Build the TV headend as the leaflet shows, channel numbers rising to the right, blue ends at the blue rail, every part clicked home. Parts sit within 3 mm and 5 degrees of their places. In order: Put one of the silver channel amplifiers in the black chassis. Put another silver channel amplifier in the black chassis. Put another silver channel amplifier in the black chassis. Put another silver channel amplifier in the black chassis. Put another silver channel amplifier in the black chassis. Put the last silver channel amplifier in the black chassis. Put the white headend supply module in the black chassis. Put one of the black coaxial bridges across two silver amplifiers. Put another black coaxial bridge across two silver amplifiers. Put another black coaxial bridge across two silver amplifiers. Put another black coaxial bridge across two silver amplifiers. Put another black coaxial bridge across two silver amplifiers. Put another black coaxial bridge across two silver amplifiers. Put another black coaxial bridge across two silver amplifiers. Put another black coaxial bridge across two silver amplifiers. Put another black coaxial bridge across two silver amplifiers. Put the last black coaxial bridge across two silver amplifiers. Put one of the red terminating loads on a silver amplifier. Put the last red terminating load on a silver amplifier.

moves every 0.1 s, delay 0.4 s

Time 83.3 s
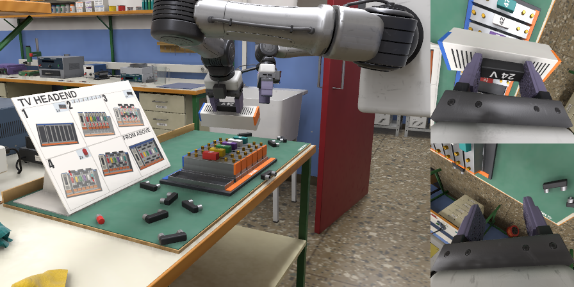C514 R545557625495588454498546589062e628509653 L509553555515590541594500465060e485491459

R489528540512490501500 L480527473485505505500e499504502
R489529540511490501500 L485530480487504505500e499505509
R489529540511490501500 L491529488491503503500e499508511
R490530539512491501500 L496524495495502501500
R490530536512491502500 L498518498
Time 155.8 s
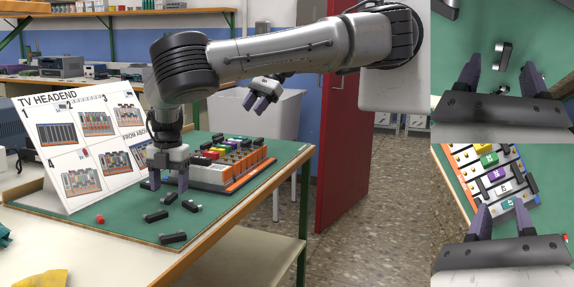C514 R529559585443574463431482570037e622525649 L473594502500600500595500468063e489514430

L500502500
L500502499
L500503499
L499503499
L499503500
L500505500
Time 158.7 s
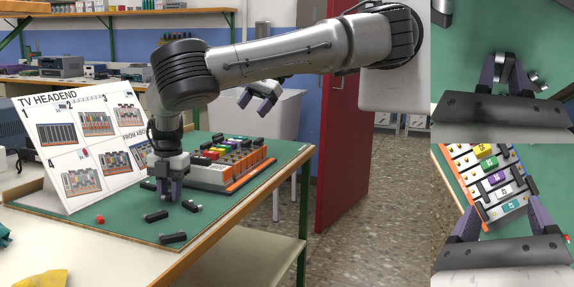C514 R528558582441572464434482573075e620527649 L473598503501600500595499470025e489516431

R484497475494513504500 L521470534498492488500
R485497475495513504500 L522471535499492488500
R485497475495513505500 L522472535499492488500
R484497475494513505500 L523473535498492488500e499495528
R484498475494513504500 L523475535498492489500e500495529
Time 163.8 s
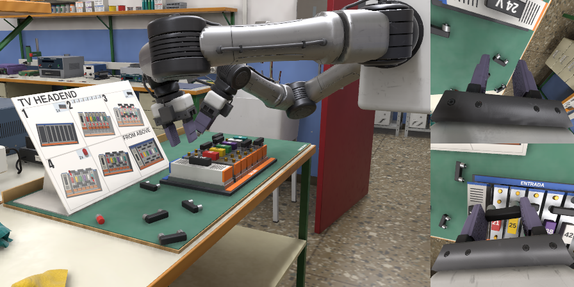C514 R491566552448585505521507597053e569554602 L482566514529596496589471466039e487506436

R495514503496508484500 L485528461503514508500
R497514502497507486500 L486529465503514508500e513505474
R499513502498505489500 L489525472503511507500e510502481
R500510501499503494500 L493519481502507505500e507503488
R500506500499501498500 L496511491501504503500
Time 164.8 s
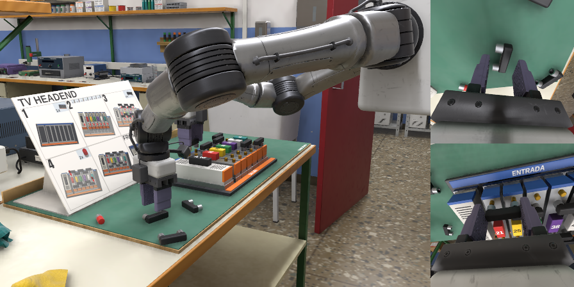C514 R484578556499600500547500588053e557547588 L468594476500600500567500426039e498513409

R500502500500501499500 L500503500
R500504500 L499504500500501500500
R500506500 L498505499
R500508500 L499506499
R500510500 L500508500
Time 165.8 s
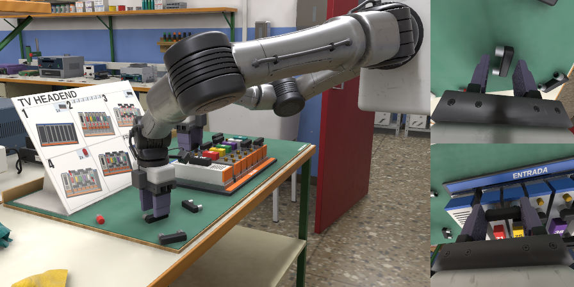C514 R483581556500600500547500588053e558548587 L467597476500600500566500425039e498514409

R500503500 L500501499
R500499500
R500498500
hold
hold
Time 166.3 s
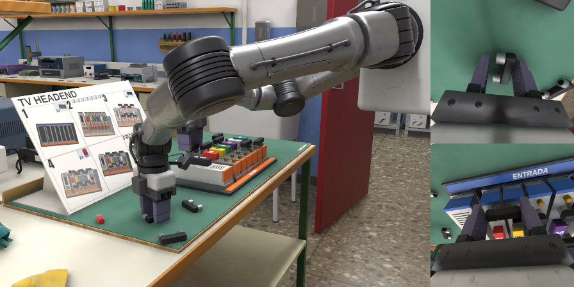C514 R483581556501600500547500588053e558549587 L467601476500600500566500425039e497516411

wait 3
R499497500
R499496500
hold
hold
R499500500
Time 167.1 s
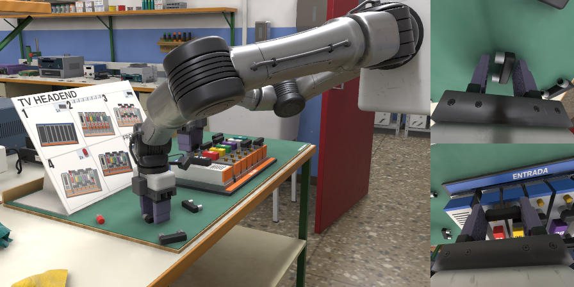C514 R483581556500600500547500588053e558549587 L467601476500600500566500425039e497516410

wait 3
R499500500500500500521 L499500500500500501476
hold
L500500500500500500500
hold
hold
L500500500
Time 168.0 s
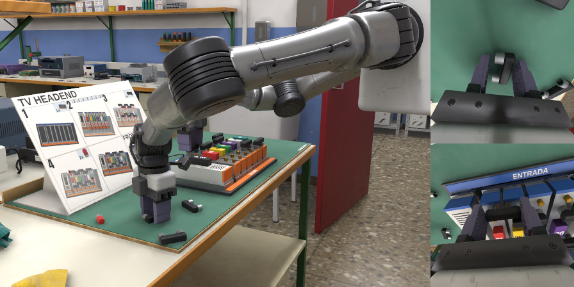C514 R483581556500600500547500588053e558549587 L468601476500600500566500425039e497516410

hold
hold
R501498500 L500498500
R501493500500500501500 L500495501500499500500
R501488500501499502500 L502489504500498499500
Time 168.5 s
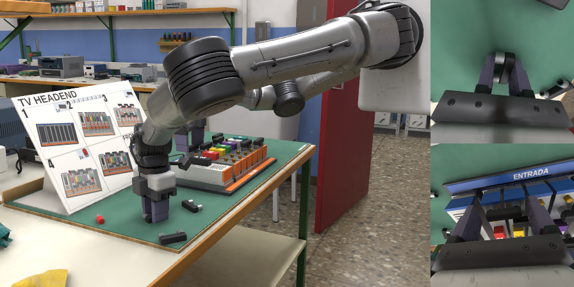C514 R483581556500600500547500588074e558549587 L468601476500600500566500425025e497516410

R504485499502497506500 L506479512499495497500
R507484498502496510500 L510472521498491494500
R511486498503494512500 L513470530497488493500
R514487497504493514500 L515469536496486492500
R516488496504493515500 L517470538496486491500e486490530
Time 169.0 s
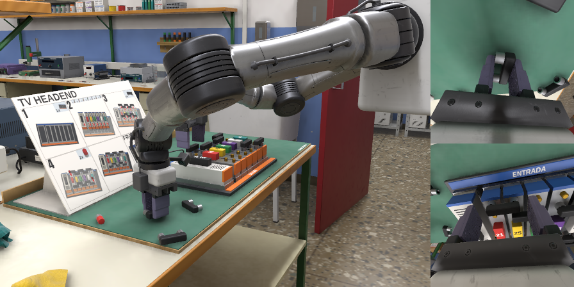C514 R484578556498600501546500589074e558548588 L468597477501600500568499427025e497515410

R517487495504493515500 L517470540496486491500
R516486495503493515500 L517471540496486491500
R516486495503492515500 L516471541497486492500
R517486496504492516500 L517472541497486492500
R517487496504493515500 L518474541496486491500
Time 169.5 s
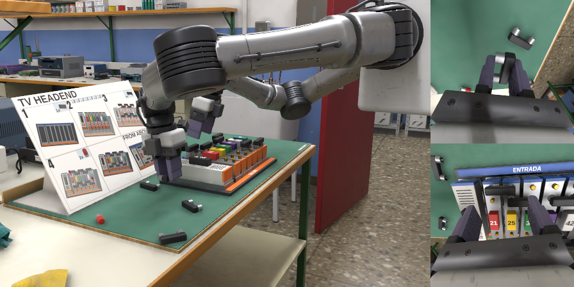C514 R491570554472596505535505594074e565553597 L476581495515599496582485445025e492511421

R516487495504493515500 L518475542496486491500e494493535
R515487494504493515500 L518476542497485492500e495492536
R514487494503493515500 L519479542497485492500e497495534
R514488494503493515500 L522484542497486492500e498498536
R512488494504492515500e512501513 L525491542497487492500
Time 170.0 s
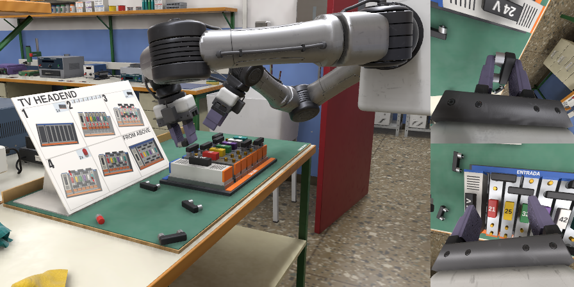C514 R500563552445583505520507598074e573557605 L485566517532595495590468470025e486508438

R509491494504492515500 L525497538497488493500
R504492494503493515500 L520501528498491495500
R498498494503495513500 L513504516499494497500
R490503494502496509500 L506502506
R484508496501498505500
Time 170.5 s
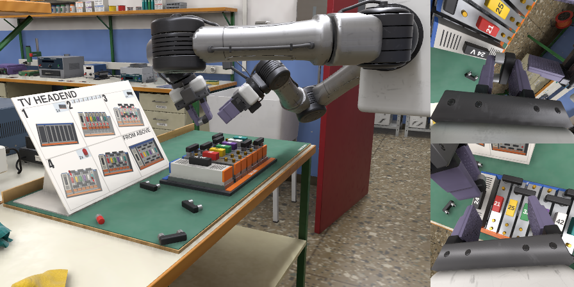C514 R507557549425566502506504600074e581559612 L495558538545589499589455494025e484505458

R485508498 L499500500
R490505500
R495502501
hold
R500500500
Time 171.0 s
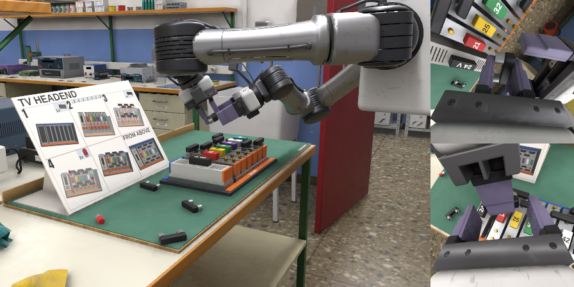C514 R503557546413550497497500600074e584560613 L501558546550587502587450503025e485507464

hold
hold
hold
R500502500
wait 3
R501500500500500500469
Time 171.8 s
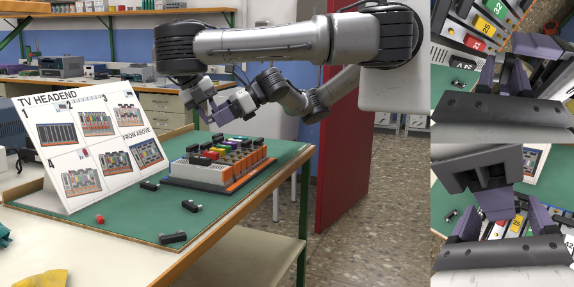C514 R501557546413550497497500600074e584561612 L501558546550587502587450503025e485507464

hold
hold
hold
hold
hold
hold
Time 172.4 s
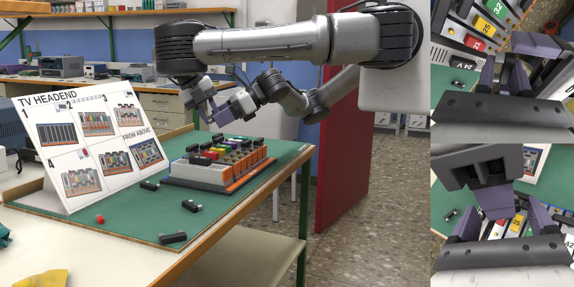C514 R501558546413550497497500600074e584561612 L501558546550587502587450503025e485507464

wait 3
L500500500500500499514
hold
L500500500500500500500
R500499500
hold
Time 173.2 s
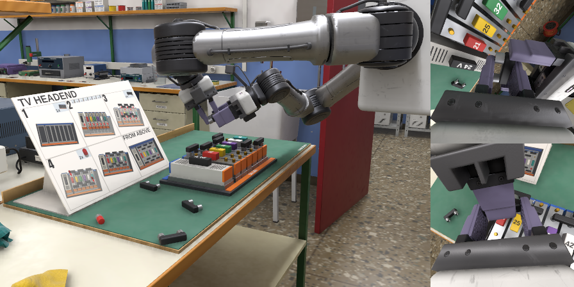C514 R501558546413550497497500600053e584561612 L501558546550587502587450503025e485507464

hold
R500501500 L498498500
R501502500 L496494500
R503504500500500499500 L493489496500501500500
R505507500500500498500 L489486491501503501500
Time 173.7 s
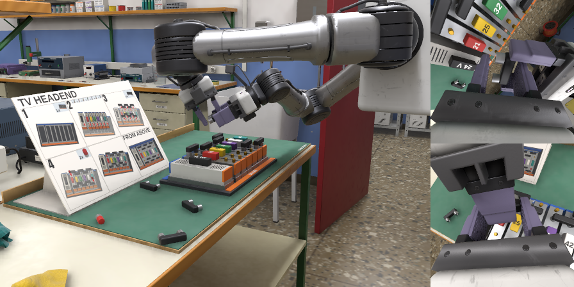C514 R502558546413550497497500600053e584561612 L501558546550587502587450503039e485507464

R506509501499502495500 L487491480502507503500
R506509501497505491500e496499498 L487502467503511505500
R507508501497506487500e492498496 L489511456503514506500
R507508501497506485500e492499493 L490516452504516506500
R508508502496507484500e492500492 L491518451504517506500
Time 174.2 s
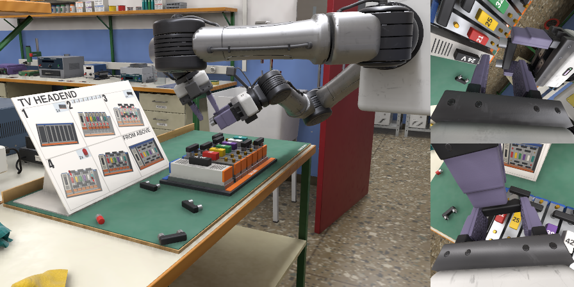C514 R503560546415552497497500600053e585562612 L497554543549587502587451500039e485505463

R508509502496508484500e492500492 L491519451504517507500
R508509503497507485500 L491519451504517507500
R508507502497507485500 L491519452504517506500
R508507502496507484500 L491520452504517506500e512503458
R508508502496507484500 L491520452504517507500e514501459
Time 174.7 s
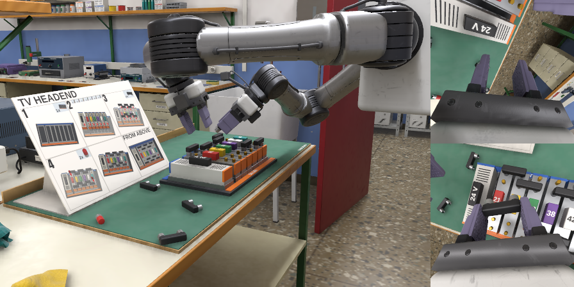C514 R507565547430572503510506599053e582561610 L492561519538592496588462472039e485506444

R508508502496507485500 L491520452504516507500e516501460
R508508502496507485500e494499494 L491520453504516506500
R508508501497507484500e492493499 L491520454504517507500
R507507502497507485500e491489502 L491521454504517507500
R507508502496507485500e491489504 L492522454504516507500
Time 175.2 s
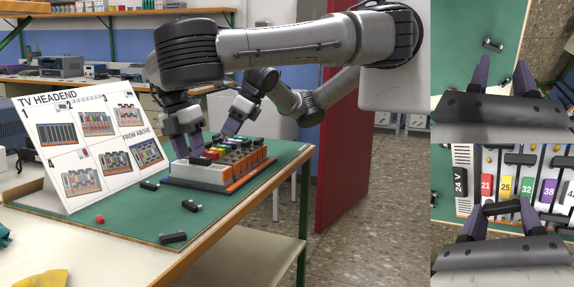C514 R511569549452587505523507597053e579562605 L487570496526596493580475445039e491508421

R507508501496507484500e491489503 L492522454504516506500
R506508501497507485500e492489503 L492523456504517506500
R504508500497506487500e493489503 L492524459504516507500
R503508500498505491500e495491504 L494522467503513506500
R502507500499503495500e497493504 L496517477502509504500
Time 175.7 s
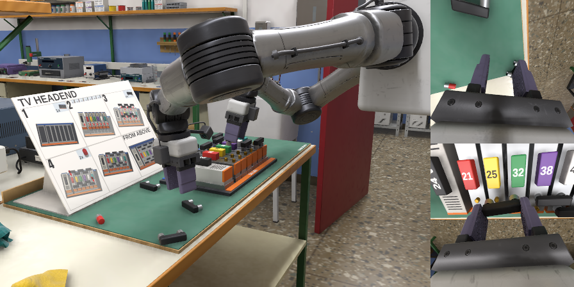C514 R515574550482598503539504592053e575559605 L483583468510599495559490420039e503509400

R501504501499501498500e499495504 L497510489501505502500
L499504496
hold
L500500500500500500500
hold
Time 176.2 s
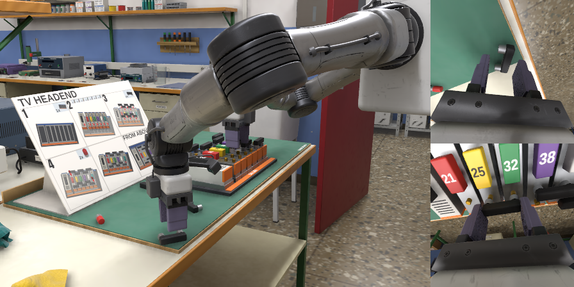C514 R517578549500600500547500588053e572554606 L480594450500600500539500408039e514509388

hold
R500502499500500499500e499498501 L500501501
R500505499e498496502 L500503500
R499506499500501499500e498495503 L499505500
R499506500e499494504 L499506500501500500500
R500508500e500495504 L499507500
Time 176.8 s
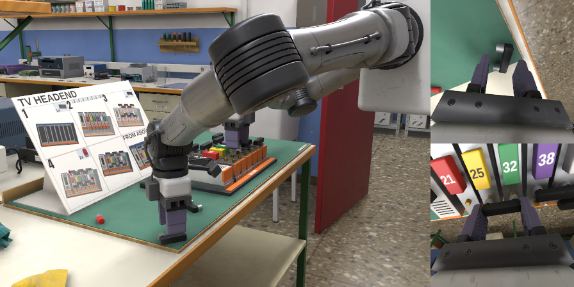C514 R517578550500600500547500588053e572553607 L480594450500600500538500408039e515509387

R500513500e501498504 L500508499
R500514499e501498504 L501508499
R500515500e501499503 L500507500
R499516500e503502502 L499505499
R499515500 L499504499
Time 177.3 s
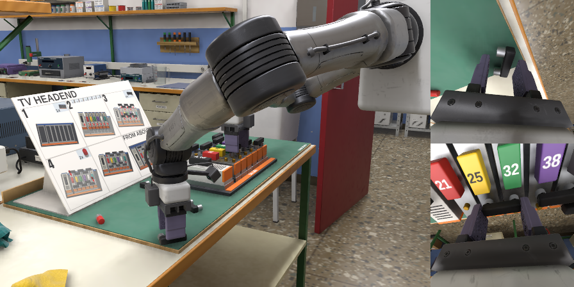C514 R517581549502600500548499588053e571550608 L479597450500600501538500408039e514510388

R499508500 L500502499
R499500500e498494504
R499499500e498492504
hold
hold
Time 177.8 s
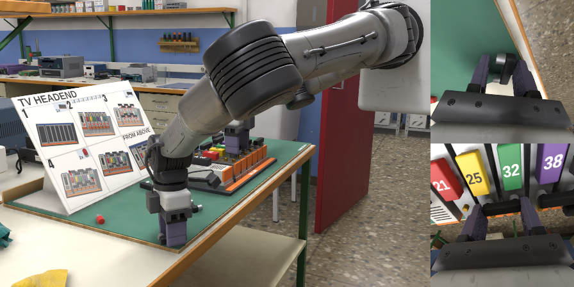C514 R517582549501600500548500588053e570548610 L479601450500600501538501408039e513511389

hold
R499499499500500500521 L499500500500500500476
hold
hold
hold
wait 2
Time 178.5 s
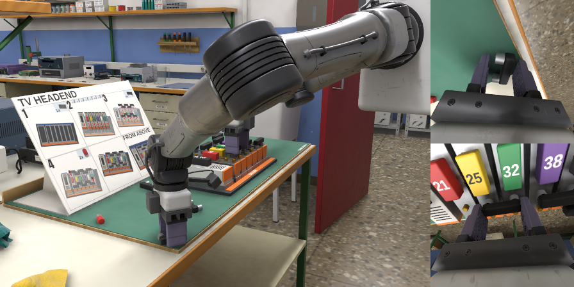C514 R517582549501600500548500588053e570546611 L479601450500600501538500408039e513511389

hold
hold
R500499500
R500496500 L500496501
R500492500500499501500 L501490504499498500500
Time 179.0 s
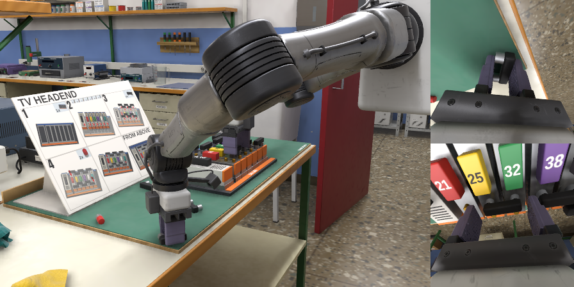C514 R517581549501600500548500588074e569546611 L479601450500600501538501408025e513511389

R499488500501497505500 L503482513498494498500
R498486501502496509500 L505475524497490496500
R496486501503495511500 L507473536497486494500
R496488500503494513500 L508474544496484493500
R496489499503494514500 L509477548495483493500
R496490499503493514500 L510478549495483493500
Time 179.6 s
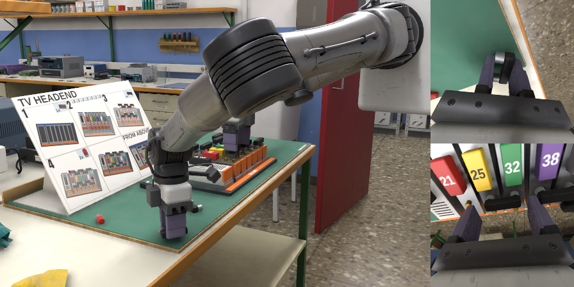C514 R517578549498600500546501589074e569545612 L480596452501600499542499409025e512511389

R496490499504493514500 L511478550496482493500e475497539
R496489499504494514500 L511479549496482493500
R496489499503494514500 L510479550496482493500
R496489499503493514500 L510481550496483492500
R496489499504493514500 L511482551496483492500
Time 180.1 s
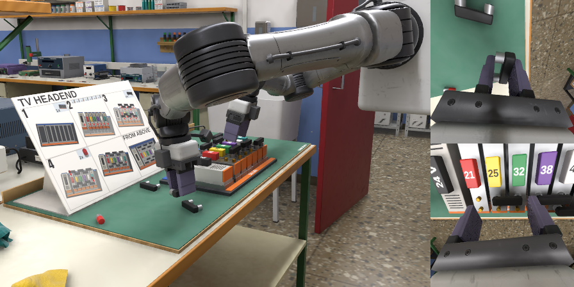C514 R515572549474597504535506593074e570542615 L484583476514599494566486426025e500511404

R495488498504494515500e503493508 L511481550495483493500e485496545
R495489498503494515500 L511481551495482493500e489496544
R495488499503493514500 L512482552496482493500e492497543
R495489498504493514500 L513484551496482493500e494498544
R494489498504493514500 L513484551496483494500e496496544
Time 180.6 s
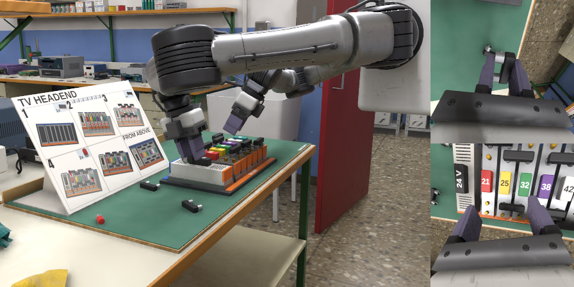C514 R513565548449586505521507597074e572540618 L490572503530595493583471452025e489510427

R494489498503493514500 L513485549496483494500
R493489498503494514500 L513486547496484494500
R492493498503494513500 L511492535497488495500
R490496498503495512500 L508496521499493497500
R487501499502496508500 L504498509
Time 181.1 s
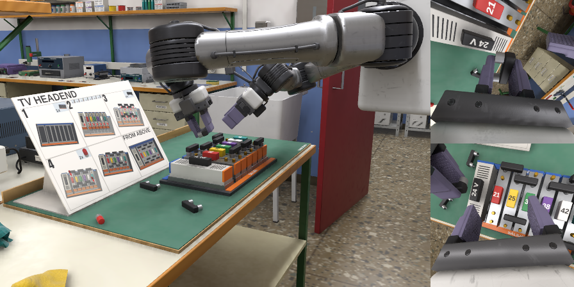C514 R510560547428569502508505600074e574537622 L496563530543590497589457484025e485508451

R486505499501498504500 L500499502500499500500
R488506500500499502500 L499500500
R493504499
R497502500
R499501500
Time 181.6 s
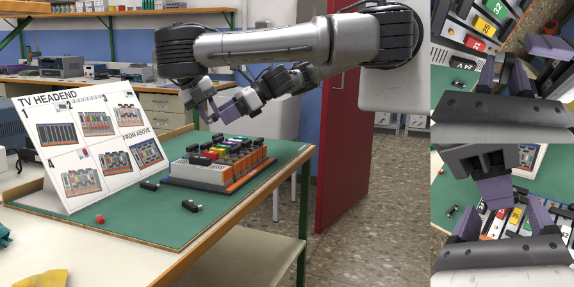C514 R505556546414551497497500600074e576538623 L501558546550587502587450503025e485509465

hold
hold
R500500500500500500469
hold
hold
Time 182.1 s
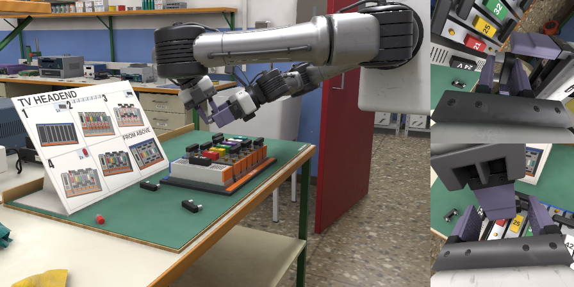C514 R501558546413550497496500600074e575539622 L500558546550587502587450503025e485509465

hold
hold
hold
hold
hold
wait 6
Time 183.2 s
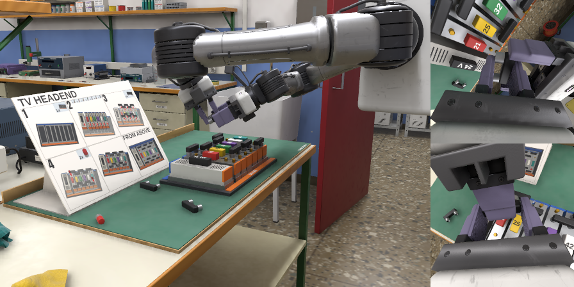C514 R501558546413550497496500600054e575539622 L500558546550587502587450503025e485509465

L500500500500500500514
hold
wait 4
R501501500 L499498500
R501502500 L497494500
R503504500500501499500 L492489499500499500500
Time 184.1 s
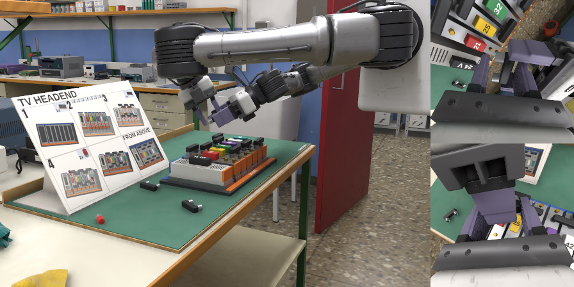C514 R501558546413550496496500600053e575539622 L500558546550587502587450503039e485509465

R505506499499501498500 L485486497499497501500
R508506497499503494500e497499498 L480491494498494503500
R510504496498505489500e492496495 L477502491497491505500
R511501494497506486500e489496492 L475512489497489507500
R512500492496507484500e487497489 L474518488497487508500
R512501492496508483500e486498487 L474520487496486508500
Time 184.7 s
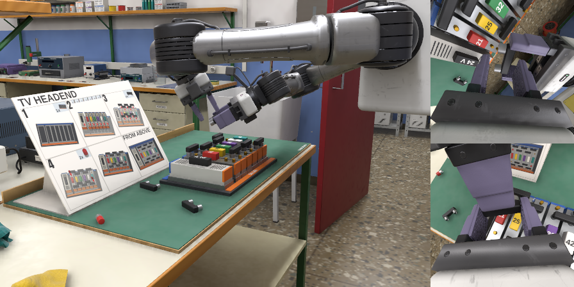C514 R502559546414551497497500600053e576541622 L498555546550587502587450504039e485507464

R512503491496508483500e487500486 L475521487496486507500
R512505492496508483500e489502486 L476521487496486507500
R511508493495509482500e491504486 L477522487496486508500
R509512494495508482500 L477523488496487508500
R508513495496508483500 L477523488496487508500
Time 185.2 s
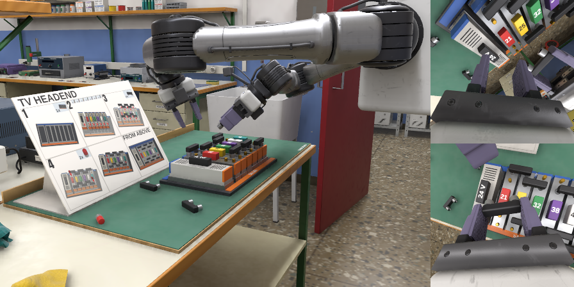C514 R509561543430571503509505599053e570539617 L484560540537593506589462526039e484506458

R507514496496508483500 L478524488496486508500e500502497
R506514497496508483500 L479524488496486508500
R505515498496508483500e495502492 L479525489497487508500
R504514498496508483500e493494496 L481526490496487508500
R504514499496507484500e494493497 L484527491496487508500
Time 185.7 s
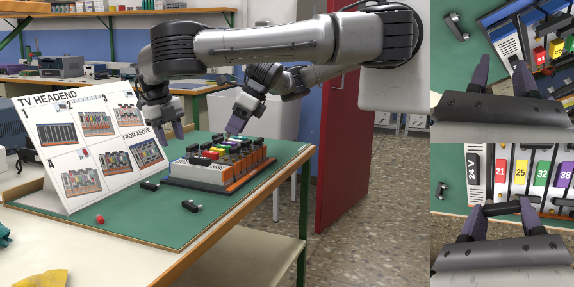C514 R514566539458590505527507596053e566542610 L471572533522597507583477551039e485508454

R504514499496506485500e495493498 L486527493497487507500
R503512499497505489500e496495499 L490524494497489506500
R501508500499503494500e498499499 L494517496498493504500
R501505500499502497500e500501499 L497509499499496503500
L499504500
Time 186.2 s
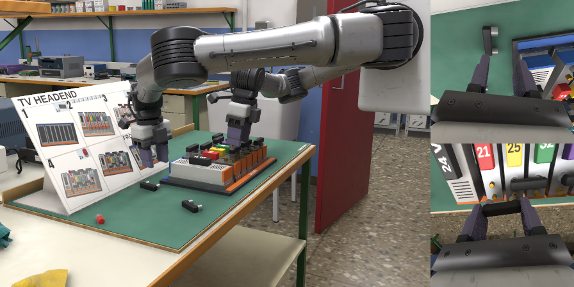C514 R517573538486599503541503591053e563542606 L461584527508600503571492570039e485511454

R500500500500500500500
L500500500
hold
R500501500 L500500500
R500503500 L500502500
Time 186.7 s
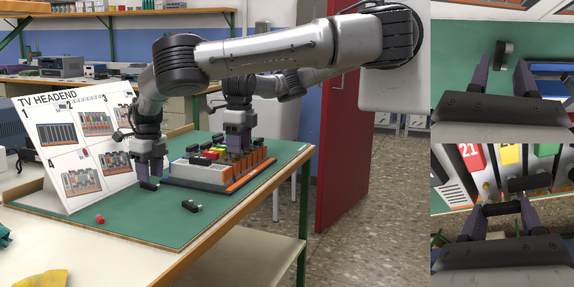C514 R518578538501600500547500588053e563541606 L457594525500600500560500580039e485514456

R500505500 L499504500
R500506500 L499506500
R499507500 L499507500
R500510500 L500507500
R500512500 L500507500
R500513500 L500507500
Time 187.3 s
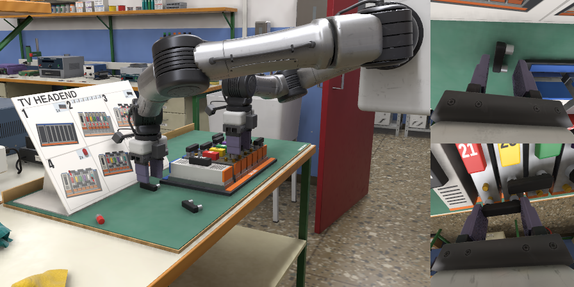C514 R518579538500600500547500588053e563542606 L457595525500600500560500580039e485515456

R500515500 L500507499
R500516500 L499506499
R499511500 L500504499
R499503500
R499499500
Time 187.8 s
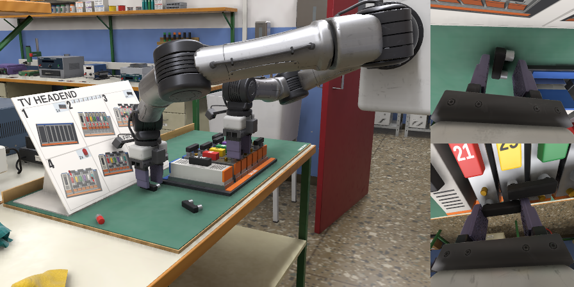C514 R518582538500600500547500588053e563543605 L457599526500600500561500580039e486517457

R499498500
L499499500
hold
hold
R499498500500499500521 L499500500500500499476
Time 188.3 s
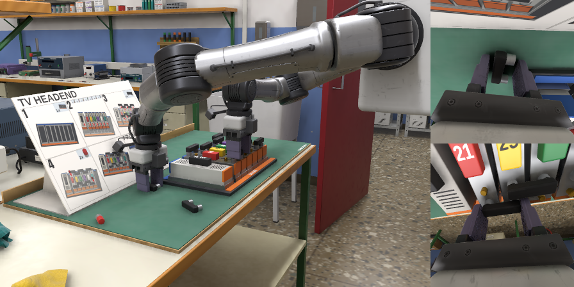C514 R518582538500600500547500588053e563543605 L457601525500600500561500580039e486519457

hold
hold
L500500500
hold
hold
R501498500 L500499500
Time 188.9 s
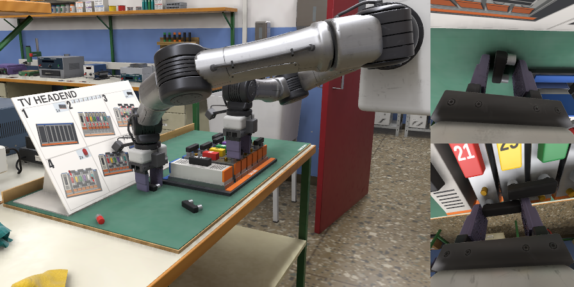C514 R518581538500600500547500588060e563543605 L457601525501600500561500580039e486519458

R500494500 L500495500499499500500
R499490500500500501500 L501490500498496500500
R497488499501498503500 L502486500496492499500
R496488498501497504500 L503485499494488497500
R495490498501496505500 L505487499493485496500
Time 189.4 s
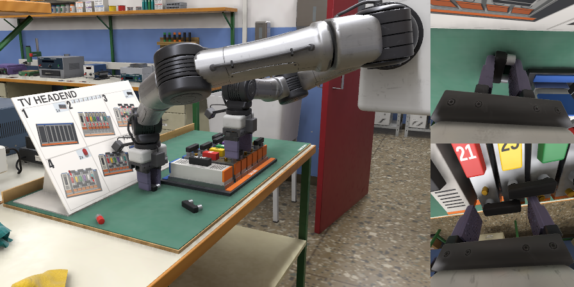C514 R518581538500600500546500589074e563543605 L457600525501600500561500580025e486519457

R494491498501496506500 L507488500493483496500e499491510
R493492498502496506500 L508488500492483496500
R493492497502496506500 L508487499492483496500
R493492497501495506500 L508488499492483496500
R494493497501495506500 L508488500492483496500
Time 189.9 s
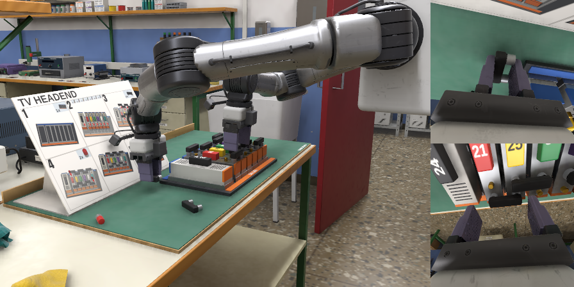C514 R516576537495600501544501590074e562540606 L458594525504600493549504587025e485515459

R494493498502496506500 L509488500492483496500
R493492498502496506500 L509488500492483496500
R493492497501496506500 L510489500492483496500
R493492497501496506500 L510489501492483495500
R493492497501496506500 L510489501492483495500e500496508
